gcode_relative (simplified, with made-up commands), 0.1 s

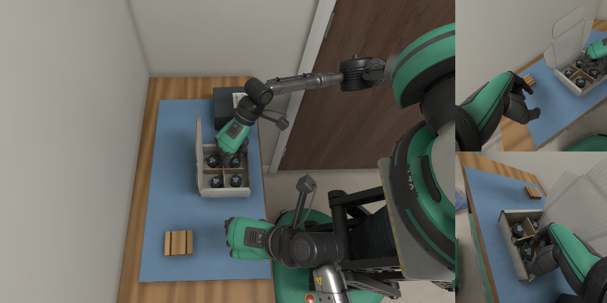R 433 -171 37, -5 7 -100, 68 73 1, 21, tips 15 21 124, 16 72 125, 6 43 70, -10 41 60, -22 39 55. L 401 64 159, -2 -25 -97, -100 9 0, 21, tips 15 -22 124, 15 -72 125, 6 -44 74, -10 -40 66, -22 -39 60. Base. Camera 437 240 799, 2 -50 -87, -100 -6 1

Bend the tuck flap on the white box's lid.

T1 G91 G1 X0.0 Y0.1 Z10.0 A0.0 B0.0 C0.0 S21.9
T1 M100 (thumb) -0.1 0.1 0.9
T2 G91 G1 X4.9 Y-3.1 Z-0.2 A-1.1 B-0.4 C1.0 S15.6
T2 M100 (thumb) 0.0 -3.0 0.0
T2 M100 (index) 0.0 2.0 0.0
